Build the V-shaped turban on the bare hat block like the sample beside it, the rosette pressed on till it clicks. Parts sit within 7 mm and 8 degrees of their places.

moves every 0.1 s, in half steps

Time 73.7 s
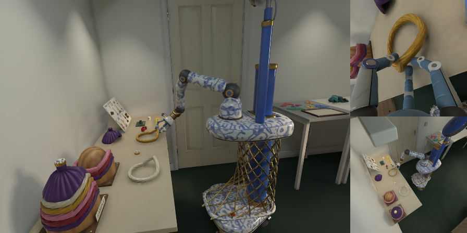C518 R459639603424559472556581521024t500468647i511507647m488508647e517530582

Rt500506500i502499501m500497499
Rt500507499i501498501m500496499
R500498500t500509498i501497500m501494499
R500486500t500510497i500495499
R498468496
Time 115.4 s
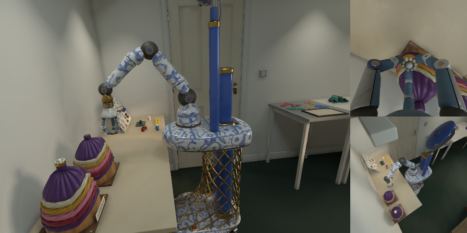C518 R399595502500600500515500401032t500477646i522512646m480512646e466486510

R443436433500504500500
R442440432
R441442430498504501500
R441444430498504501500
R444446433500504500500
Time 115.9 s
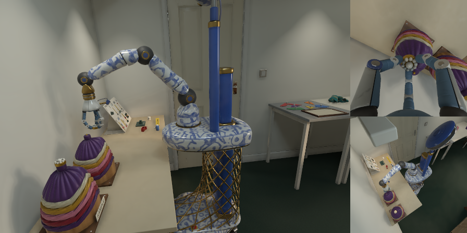C518 R383578484500600500511500401032t500477646i522512646m480512646e459493503

R449452439
R459468452498502501500
R471482464498502501500
R482494479
R489504490
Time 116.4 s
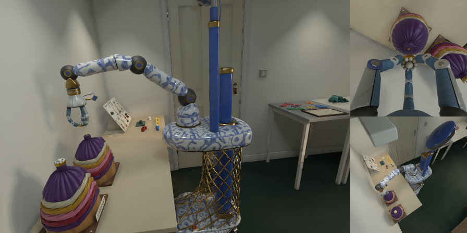C518 R373570472501600500509500400032t500477646i522512646m480512646e451504497

Ri484490492m515492493
hold
hold
R504512505t501515493i479488489m518489490
R508526508t501524488i469482481m528484482
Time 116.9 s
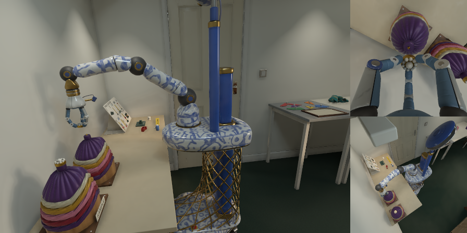C518 R373572472500600499509499400031t500477646i522512646m480512646e451504497

R513536510t501527486i466480477m532482478
R514544511497500499500t501527485i466480476
R510542509
R504532505
R503522501
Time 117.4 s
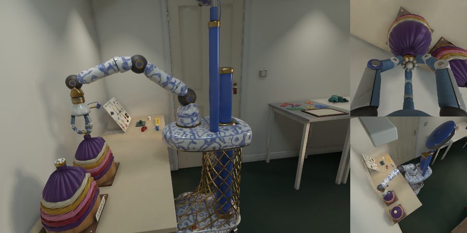C518 R375582474501600498509498400030t500478646i521513646m480511646e452502498

R500516500
R500512500
R500516500
R500520500t501525487i467478477m533483478
R500524500
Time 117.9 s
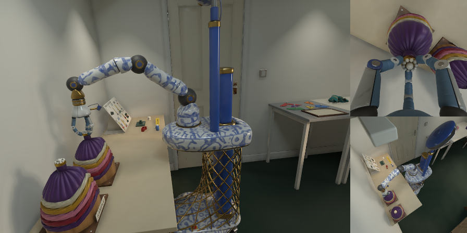C518 R376584474500600498509498400030t500479645i521514646m480512646e451502498

R498528501t500525486i467479477m532482478
R500520500
R500514500
R500504500
R501498502t500527485i469480479
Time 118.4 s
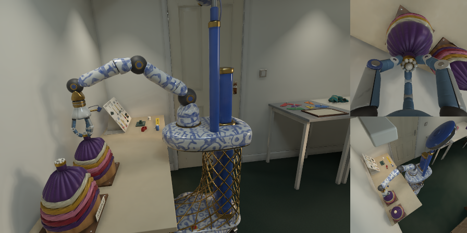C518 R375586474501600498509497400030t500477646i520513645m480510645e451503498

R501494502
R500492500
R500492500
R500494500
hold
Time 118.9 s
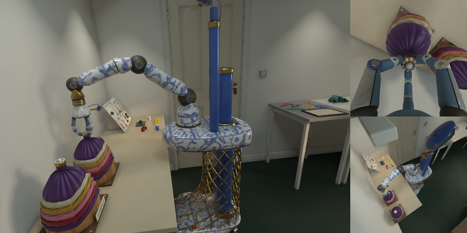C518 R375584474501600498509498400030t500478646i521513646m479510645e451503498

hold
Ri468479478m532484479
R500498500502500499500
R504498500501500493500
R509498500501500488500
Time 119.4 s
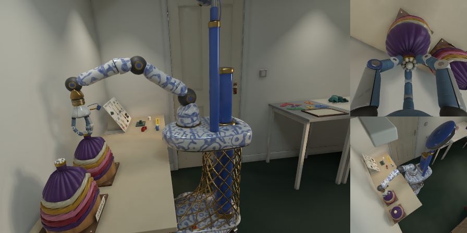C518 R376584474504600499509498400030t500478646i521513646m480511645e451503498

R507498501501500488500
R506500499500500491500
R504502500
R503500501501500497500
hold
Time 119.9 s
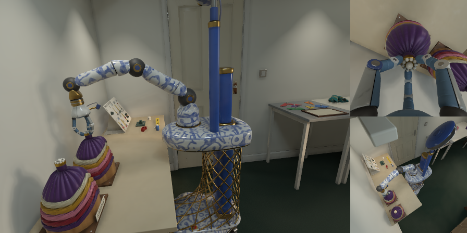C518 R377584474510600499509499400030t500478646i521513646m480510645e449506498

hold
Rt500521489i475483485m525488486
Rt500508497i491494496m509495496
R500500500t500499500i500500501m500500501
Rt500499500i501501500m499500500
Rt500499500i501501500m499501500
Rt500499499i502501499m499501499
Rt500494500i505502500m496503500
Rt500492500i505502500m495504500
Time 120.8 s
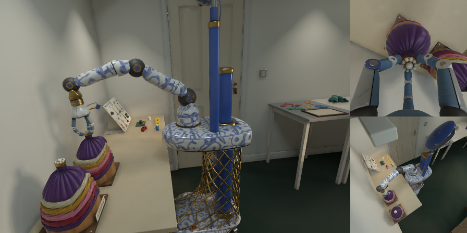C518 R377584474510600500509499400038t500474646i524515646m476512646e448507498

Rt500494501m495504501
Ri502500500
R500496500m499501500
R500484500m500501500
R503466501
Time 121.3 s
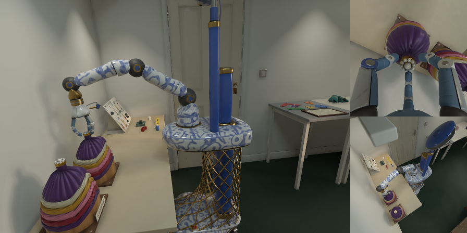C518 R377583474510599500509499400048t500468647i528516646m472516646e448506498

R513444505
R531434511
R562448521
R587468530e581416521
R598480534e588422523
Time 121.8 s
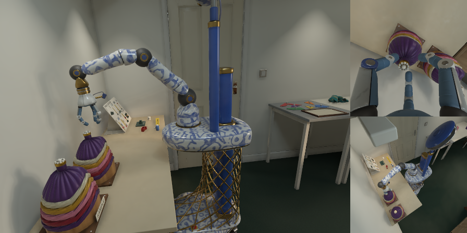C518 R389570478509600500509499400048t500468647i528516646m472516646e461492501

R592484532
R573488527
R554492518499500498500
R533496512
R520496506
